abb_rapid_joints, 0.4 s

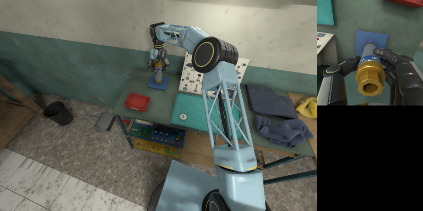R joints -24 58 30 54 -27 73 -52, 764 538 147, 0 0 -100, -21 98 0, 51, tips 0 -37 176, 30 17 172, 0 37 178, -30 24 175. Torso joints 469. Camera 8 232 792, 55 22 -81, 37 -93 0
MoveAbsJ [-24.5,58.4,30.4,54.0,-27.0,73.2,-52.5], vmax, fine, tool0;
g_MoveTo 50.9;
Set_thumb [0.0,-37.1,176.0];
Set_index [30.3,16.5,172.2];
Set_middle [0.0,37.1,177.7];
Set_ring [-30.3,23.9,174.8];
Set_torso [469.4];

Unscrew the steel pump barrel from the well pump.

MoveAbsJ [-21.8,60.0,37.3,53.6,-32.8,75.2,-92.0], vmax, fine, tool0;
g_MoveTo 36.4;
Set_thumb [0.0,-15.4,169.9];
Set_index [30.3,7.4,168.3];
Set_middle [0.0,22.9,174.8];
Set_ring [-30.3,13.8,171.4];
